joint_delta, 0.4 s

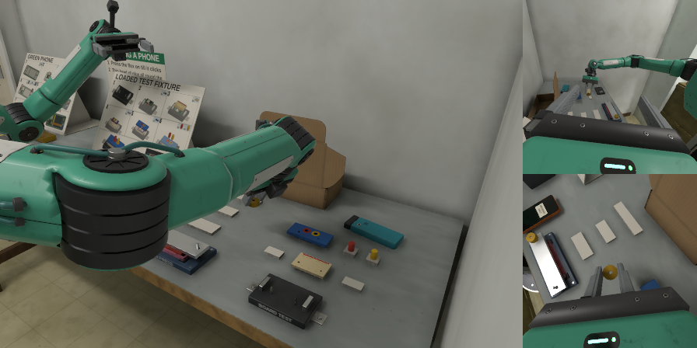R joints 81 42 -89 68 -62 69 -72, 718 -242 104, 0 57 -82, 100 0 0, 27. L joints 47 32 -12 96 118 -80 134, 605 173 380, -1 -100 -8, -100 1 -2, 110. Torso joints 618. Camera 317 -842 517, 52 73 -44, 82 -57 1

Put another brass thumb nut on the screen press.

R482575509637503564406473
